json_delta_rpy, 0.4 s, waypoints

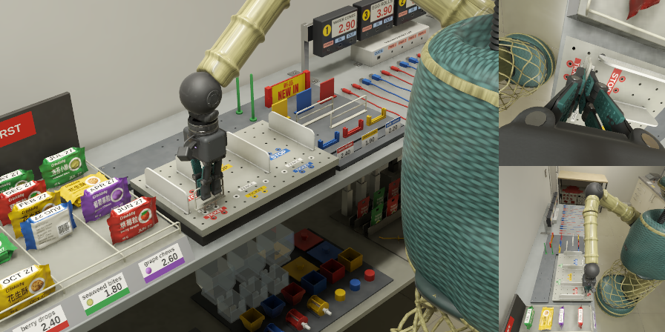R 538 289 58, 0 0 -100, 100 -4 0, 3. Camera -570 1155 975, 64 -57 -52, -68 -73 -4

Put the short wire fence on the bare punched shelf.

{"arm": {"position": {"x": 0.7, "y": -0.3, "z": -9.5}, "grip": 0.00}}
